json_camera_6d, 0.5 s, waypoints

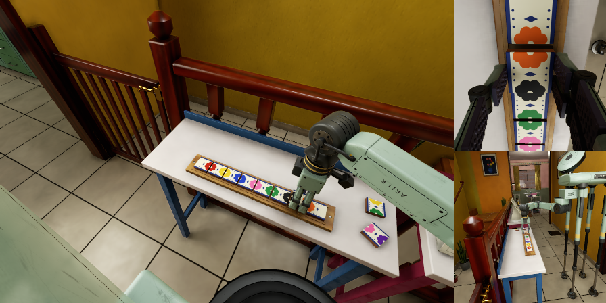R 207 128 590, 0 67 74, -44 67 -60, 48. Base. Camera 574, 0 -67 -74
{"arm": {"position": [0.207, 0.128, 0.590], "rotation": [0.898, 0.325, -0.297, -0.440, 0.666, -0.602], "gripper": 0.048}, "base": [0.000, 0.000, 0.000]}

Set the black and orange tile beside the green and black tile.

{"arm": {"position": [0.207, 0.138, 0.601], "rotation": [0.898, 0.325, -0.297, -0.440, 0.666, -0.603], "gripper": 0.042}, "base": [0.000, 0.000, 0.000]}
